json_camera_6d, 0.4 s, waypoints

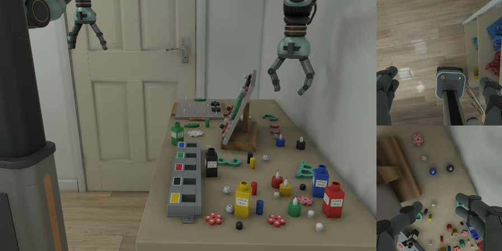R 299 -111 960, 0 94 33, 88 16 -46, 52, tips 0 -36 145, 12 34 146, -12 34 146. L -407 -322 1320, 0 94 33, 97 8 -24, 126, tips 0 75 145, 12 -74 147, -12 -74 147. Base. Camera 420, 0 -94 -33
{"right": {"position": [0.299, -0.111, 0.960], "rotation": [0.483, -0.291, 0.826, 0.876, 0.155, -0.457], "gripper": 0.052, "thumb": [0.000, -0.036, 0.145], "index": [0.012, 0.034, 0.146], "middle": [-0.012, 0.034, 0.146]}, "left": {"position": [-0.407, -0.322, 1.320], "rotation": [0.253, -0.320, 0.913, 0.967, 0.081, -0.239], "gripper": 0.126, "thumb": [0.000, 0.075, 0.145], "index": [0.012, -0.074, 0.147], "middle": [-0.012, -0.074, 0.147]}, "base": [0.000, 0.000, 0.000]}

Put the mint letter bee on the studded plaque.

{"right": {"position": [0.313, 0.026, 0.911], "rotation": [0.441, -0.303, 0.845, 0.898, 0.139, -0.418], "gripper": 0.053, "thumb": [0.000, -0.035, 0.145], "index": [0.012, 0.034, 0.146], "middle": [-0.012, 0.034, 0.147]}, "left": {"position": [-0.407, -0.322, 1.320], "rotation": [0.253, -0.321, 0.913, 0.968, 0.082, -0.239], "gripper": 0.126, "thumb": [0.000, 0.075, 0.145], "index": [0.012, -0.074, 0.147], "middle": [-0.012, -0.074, 0.147]}, "base": [0.000, 0.000, 0.000]}
